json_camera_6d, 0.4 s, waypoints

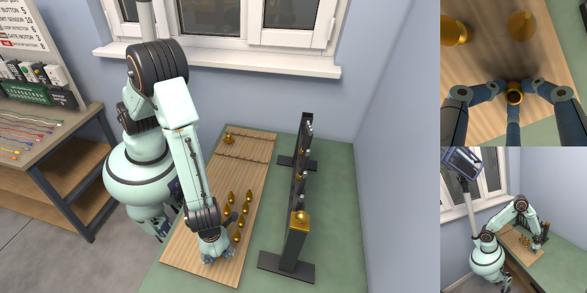R -7 338 760, 13 69 71, 24 68 -70, 23, tips 0 -20 146, 17 10 146, -18 9 146. Base. Camera 787, -5 -74 -67
{"arm": {"position": [-0.007, 0.338, 0.760], "rotation": [0.963, -0.258, 0.077, 0.237, 0.676, -0.698], "gripper": 0.023, "thumb": [0.000, -0.020, 0.146], "index": [0.017, 0.010, 0.146], "middle": [-0.018, 0.009, 0.146]}, "base": [0.000, 0.000, 0.000]}

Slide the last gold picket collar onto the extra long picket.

{"arm": {"position": [-0.005, 0.324, 0.749], "rotation": [0.960, -0.268, 0.079, 0.246, 0.679, -0.692], "gripper": 0.009, "thumb": [0.000, -0.010, 0.142], "index": [0.004, 0.001, 0.139], "middle": [-0.005, 0.003, 0.140]}, "base": [0.000, 0.000, 0.000]}
